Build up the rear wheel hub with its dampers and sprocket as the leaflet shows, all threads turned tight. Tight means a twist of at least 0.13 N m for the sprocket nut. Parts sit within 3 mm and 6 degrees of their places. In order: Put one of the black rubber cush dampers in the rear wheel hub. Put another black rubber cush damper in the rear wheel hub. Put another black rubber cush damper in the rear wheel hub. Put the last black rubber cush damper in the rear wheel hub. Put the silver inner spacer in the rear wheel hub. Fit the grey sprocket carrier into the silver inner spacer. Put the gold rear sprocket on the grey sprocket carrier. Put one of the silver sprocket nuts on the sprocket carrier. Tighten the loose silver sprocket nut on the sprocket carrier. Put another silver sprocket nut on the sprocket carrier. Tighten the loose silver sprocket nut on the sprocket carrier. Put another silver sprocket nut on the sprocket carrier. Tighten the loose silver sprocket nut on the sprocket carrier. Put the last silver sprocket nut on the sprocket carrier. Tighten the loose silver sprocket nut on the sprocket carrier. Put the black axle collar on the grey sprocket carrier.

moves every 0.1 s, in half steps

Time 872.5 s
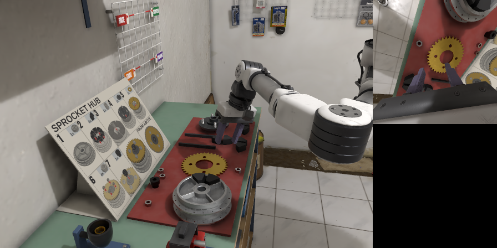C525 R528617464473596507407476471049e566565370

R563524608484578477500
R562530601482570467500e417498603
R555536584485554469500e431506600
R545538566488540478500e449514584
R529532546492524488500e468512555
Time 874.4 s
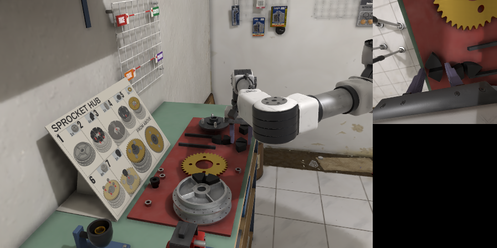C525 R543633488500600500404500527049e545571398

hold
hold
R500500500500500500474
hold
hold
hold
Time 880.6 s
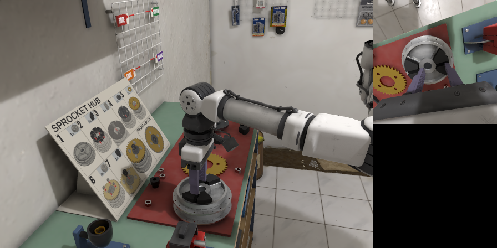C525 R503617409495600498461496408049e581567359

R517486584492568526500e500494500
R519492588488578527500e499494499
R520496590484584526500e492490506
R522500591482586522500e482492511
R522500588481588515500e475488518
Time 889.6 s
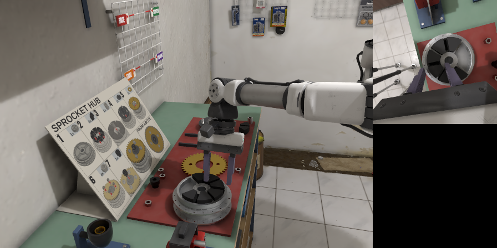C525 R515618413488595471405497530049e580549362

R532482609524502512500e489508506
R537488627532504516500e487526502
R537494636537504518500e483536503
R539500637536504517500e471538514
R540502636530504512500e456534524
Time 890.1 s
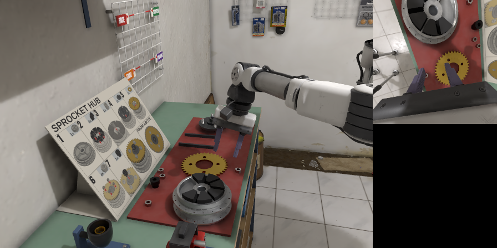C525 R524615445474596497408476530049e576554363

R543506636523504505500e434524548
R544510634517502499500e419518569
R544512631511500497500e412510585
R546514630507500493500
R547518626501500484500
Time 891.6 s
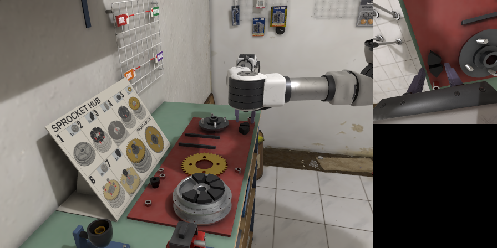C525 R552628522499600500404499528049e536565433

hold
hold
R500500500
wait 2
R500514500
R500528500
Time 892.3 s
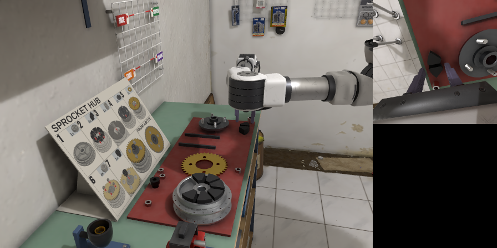C525 R552629522499600500404499528049e536565432

R500532500
R500524500
R501514499
hold
R500500500
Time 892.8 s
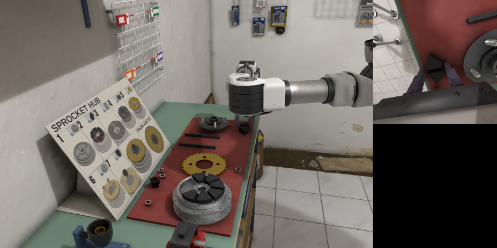C525 R552634522499600500404499528049e536568432

R500500500499500499475
hold
hold
hold
hold
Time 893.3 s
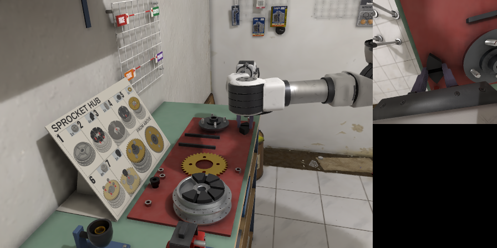C525 R552634522500600500404500528035e536569433

hold
hold
hold
R499490499
R497478497
R489464482501496501500
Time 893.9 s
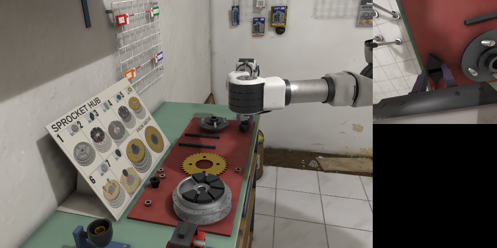C525 R552631521500600500404500528034e536568432

R479458464504490504500
R464454442509470508500e510472419
R453454424515446511500e520466396
R447458413519426515500
R443464406522416515500
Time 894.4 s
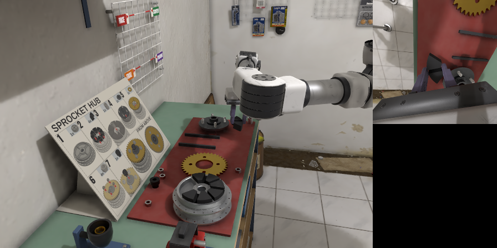C525 R541620503488599509402489485034e540561410

R440468406523412513500
R441472404524410512500e554498392
R443478406521408506500e553502408
R446480406520406502500e552508417
R447484407520406496500e550512432
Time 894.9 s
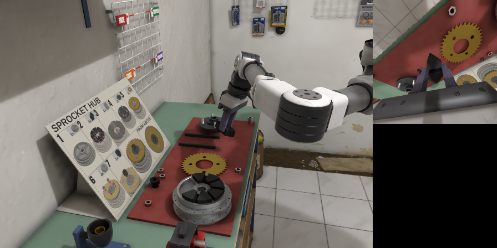C525 R526613478472595512446494416034e554562383

R450488407520408496500e550512437
R450490407520408494500e548514446
R449490406520406494500e546512450
R450494404519406491500e541512462
R450496401518408487500e537514466
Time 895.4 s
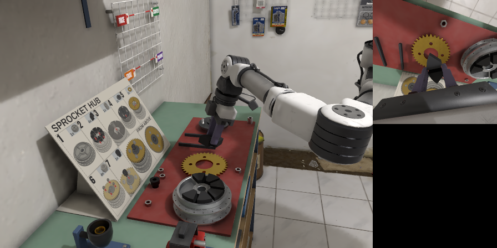C525 R513611453471596504527513405034e566565369

R453498398513410480500e525510476
R450502396510410474500e516504485
R450510393510414471500e510504490
R450512393507422471500e505502494
R454514403505438477500e500506500
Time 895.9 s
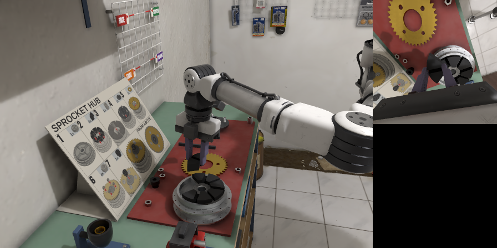C525 R500613426494600500587505452033e571567366

R460518419502454483500e500504500
R473520444501472493500
R483514465500484497500
R491508483
hold
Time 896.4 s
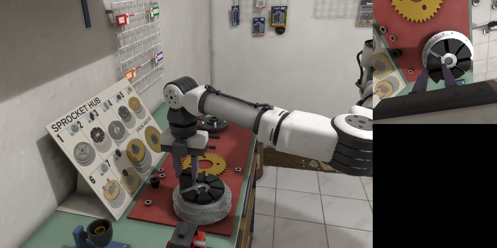C525 R495616414500600501595500470034e571569366

R499500501499500501500
hold
hold
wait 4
R500510500501502499500
R500518500
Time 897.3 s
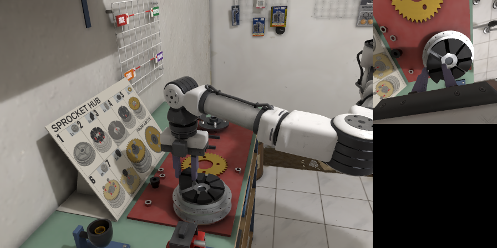C525 R495617415499600500595501469034e571569366

R500524500500502497500
R500524500
R500522500
R500518500
R500512500
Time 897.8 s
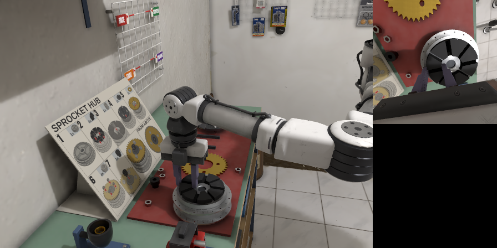C525 R495623415501600500595499468034e571572366

hold
hold
R500502500500500500510
hold
hold
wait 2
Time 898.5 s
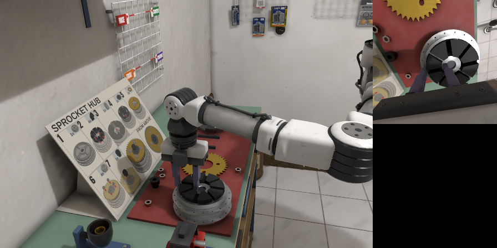C525 R495623415500600500595500468044e571573366

hold
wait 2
R500490500
R502480504500500500492
R511474521501504501500e501486499
R523476540502512504500e503484497
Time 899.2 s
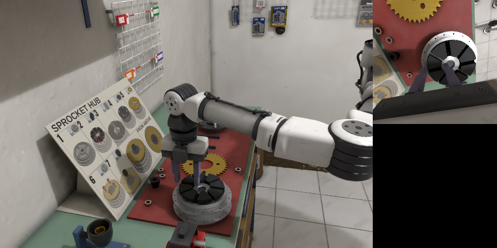C525 R496620416500600500595500468044e571571366

R532480560500532508500
R538484574499554513500
R537486578498576517500e500496500
R535490574495588520500e501492499
R534494570492592520500
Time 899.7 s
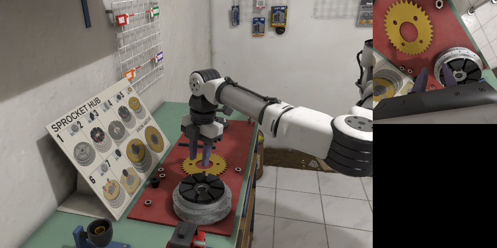C525 R504616434488599501565509424036e571569366

R535496571489592520500
R534496572485592519500
R535498571484592518500e483484512
R535500568482592516500e481476518
R533502567481594515500e478478521
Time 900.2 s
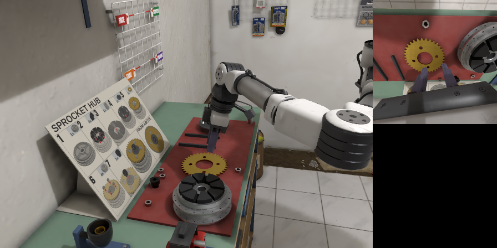C525 R513615452474596504486501401036e568567368

R533502564478594512500e474482525
R532502563476592511500e473482524
R535502562478592509500e470482532
R535504562478592506500e469480534
R535506560478594506500e470484535
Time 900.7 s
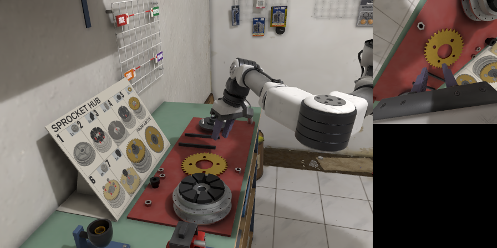C525 R522616469470595509418479446036e560562376

R533504561478594506500e469484536
R533504561479594508500e469484542
R533504561478592509500e469478542
R533504561479592511500e469484548
R533506561479594511500e469488551
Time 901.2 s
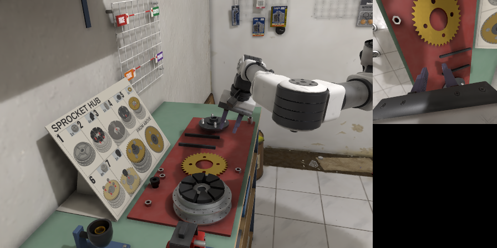C525 R531617485473595513409470529036e552557387

R535506562481594509500e471486552
R535508562482594511500e474484552
R536508564483594509500
R538508565485594510500
R541510568485594510500
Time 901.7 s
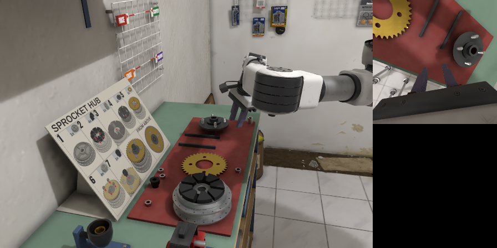C525 R540619502478596518467475591036e545554401

R541512571486594512500e475494567
R542512575488594513500e477494574
R544512579489594517500e480492580
R547516585491592519500
R548520589491588519500
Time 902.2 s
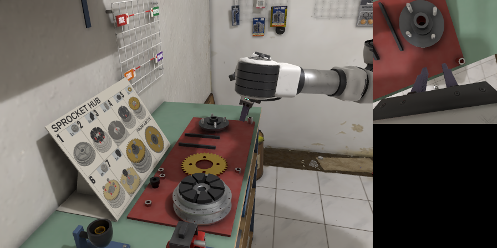C525 R551622522482596524549488586036e539553422

R545522583492574517500
R539522572493558516500e496500586
R529518551496536510500
R518512533497520506500
R509506514500510503500
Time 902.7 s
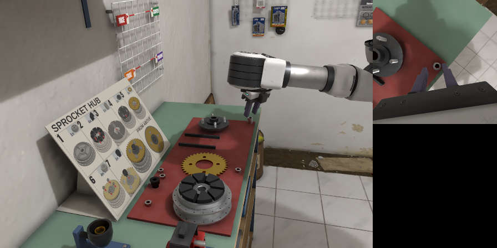C525 R560627539483595525583500556036e537554441

hold
R500500500
hold
hold
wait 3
R500510500
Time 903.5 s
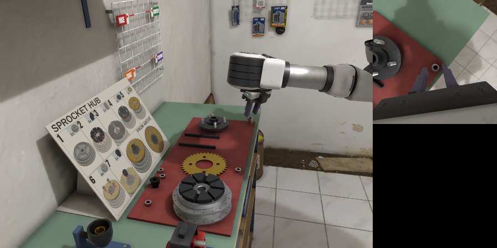C525 R561628539483595526584500554036e537554441

R500522500
R500526500
R500522500499498501500
R500512500
R500504500500500500500
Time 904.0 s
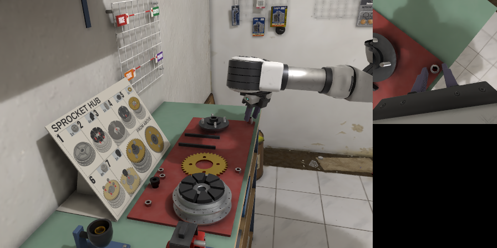C525 R561633539482595526583501555036e537557443

hold
R500500500500500500474
hold
hold
hold
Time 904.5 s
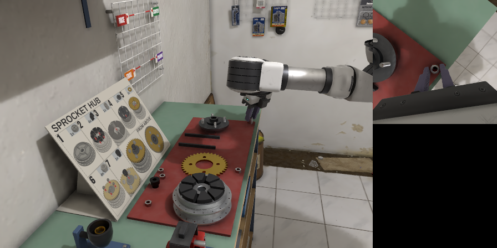C525 R561633539482595526584501555021e537557442

hold
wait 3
R500488500
R498476496
R492464479
R483458460499496499500e502470450
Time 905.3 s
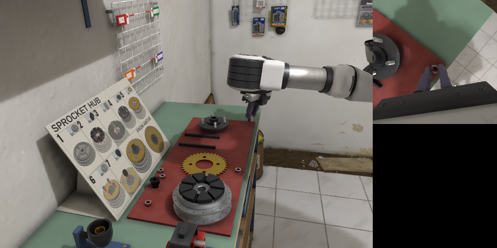C525 R560629538482595526584501555020e537555440

R469450433499490499500e507462425
R459446409499482499500e515458402
R451446394499474499500
R448452389499468499500
R448458386499466499500e540472381
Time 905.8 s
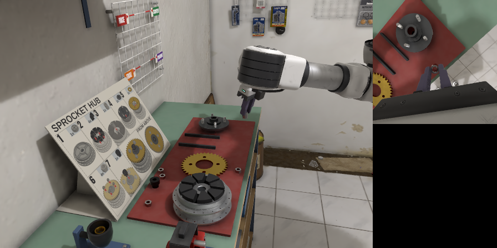C525 R549615514479595522572500569020e542546414

R448462383500464500500e550472385
R445466380499462501500e557478386
R445470380499462501500e563486394
R445474380499462499500e567490401
R445478380500460497500e570494410
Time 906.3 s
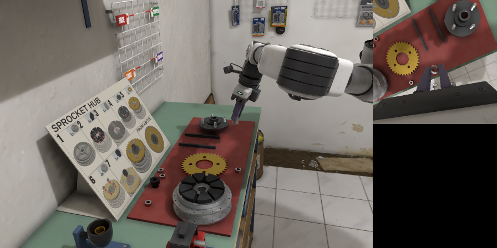C525 R536607483473595514546500589020e557541385

R445482377500458500500e573496415
R445486377501460501500e575500425
R445490377500462500500e574502432
R445494377499462499500e567504445
R445500377497464500500e561504455
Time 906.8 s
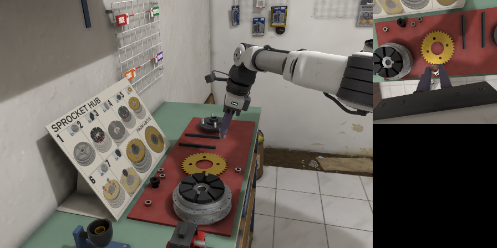C525 R521603451471595504512499599020e576542366

R448506377499466501500e557506463
R448514377499468501500e551512466
R449524382497472503500e543516472
R454536394497478503500e532522478
R460542414499484501500
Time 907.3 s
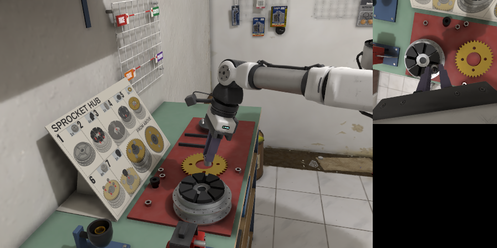C525 R508608420470595495485501599020e589545358

R474538443499490501500
R485528467499494501500
R494514486
R498504496
hold
hold
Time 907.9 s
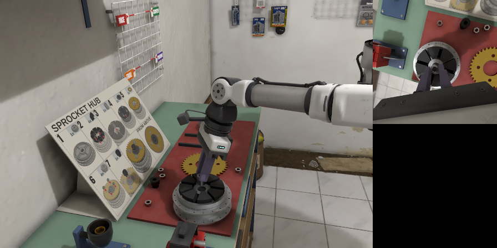C525 R504614411469595493480501598020e590550356

hold
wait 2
R500504500500500503500
R500512500500500506500
R500518500
R500520500
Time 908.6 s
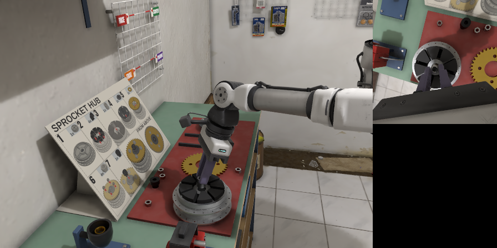C525 R504617411467594493480500598020e591551355

R500520500
R500516500
R500508500
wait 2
R500500500500500500510
R500500500500500500507
hold
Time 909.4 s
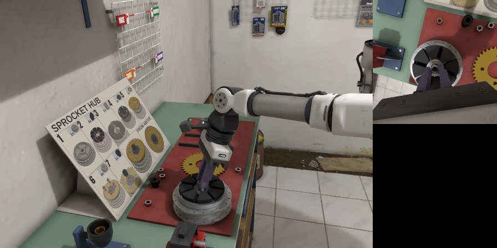C525 R504620411467594493480500598020e590553355

hold
hold
hold
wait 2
R500490500
R500480506500500500523
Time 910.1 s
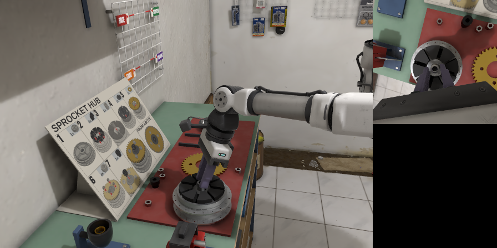C525 R504618412467594493480500598027e591553355

R502478524e489480509
R506482549500504500500e474482516
R513484583500514497500e458484524
R517484611500524497500e445486533
R519486630501530499500e435492541
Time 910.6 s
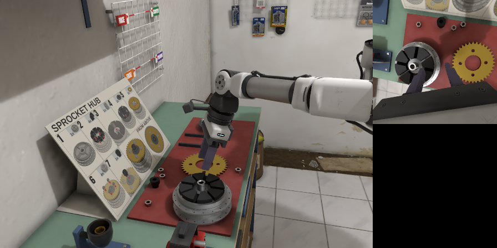C525 R507614431467594497492501600050e583548360

R520488637501536499500e430494549
R520492637501540499500e427498555
R519494638500542500500e424500564
R520498639499544501500e425502569
R522500638497544503500e426500579
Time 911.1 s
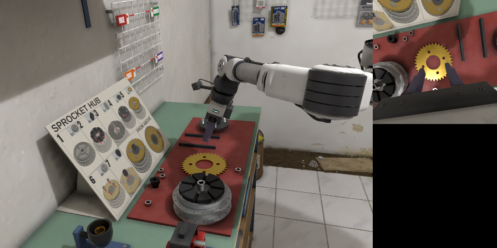C525 R512612467468595508528501596050e563548376

R522502638497546503500e428506586
R522504638499546501500e433508593
R520508637500544500500e440508594
R520512637501540501500
R522516638504538501500
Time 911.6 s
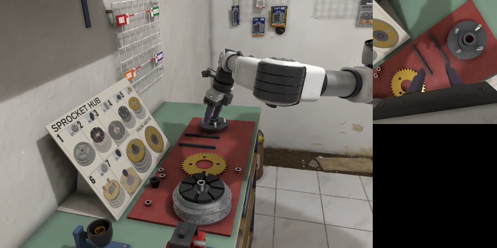C525 R518614503472594518563503578050e546549400

R522520635506536500500
R520526622506528500500e468524593
R516530606506520500500
R513526575503514500500
R506522544
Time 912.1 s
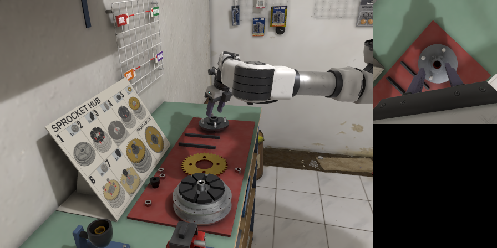C525 R522621530478594526577501563050e538556423

R501512517501502501500
hold
hold
hold
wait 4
R499514501
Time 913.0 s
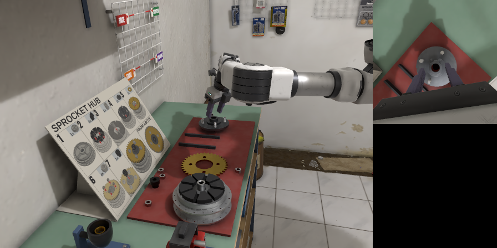C525 R522622531477594527578500563050e538557425

R499528501
R500532500
R500526500
hold
R500504500
